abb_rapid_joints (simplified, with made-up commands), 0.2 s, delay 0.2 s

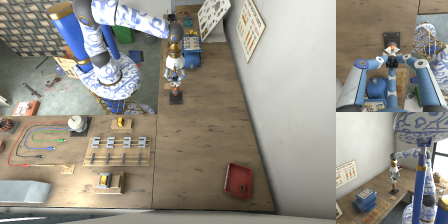R joints 15 24 50 96 -20 69 -149, 473 175 182, 0 0 -100, -99 -15 0, 23, tips 0 -20 146, 17 10 146, -17 10 146. Torso joints 513. Base. Camera 860 -264 812, -38 35 -86, 74 67 -5
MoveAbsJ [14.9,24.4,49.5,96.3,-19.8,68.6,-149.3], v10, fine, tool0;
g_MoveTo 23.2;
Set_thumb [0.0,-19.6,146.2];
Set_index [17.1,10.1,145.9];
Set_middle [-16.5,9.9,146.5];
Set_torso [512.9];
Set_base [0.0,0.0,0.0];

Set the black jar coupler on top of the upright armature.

MoveAbsJ [14.7,24.8,49.3,96.9,-20.1,67.7,-149.0], v30, fine, tool0;
g_MoveTo 8.6;
Set_thumb [0.0,-3.4,138.8];
Set_index [-1.2,-1.0,135.5];
Set_middle [2.9,-2.3,135.0];
Set_base [0.2,0.0,0.0];
